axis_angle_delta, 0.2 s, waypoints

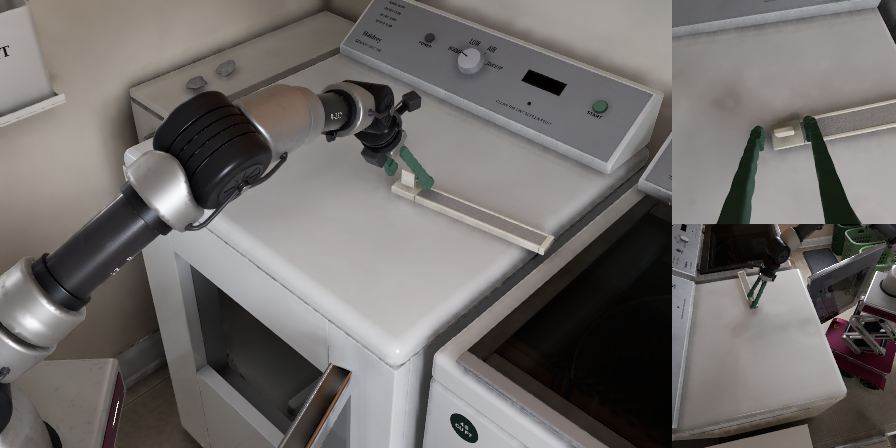R 643 511 991, 37 44 -82, 77 -64 0, 60. Camera 450 -563 1763, 4 77 -63, 100 -6 0

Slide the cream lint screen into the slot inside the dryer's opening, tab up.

position: 0.0 0.0 0.0; rotation: -0.06 1.00 -0.03 0.2; gripper: 2.0
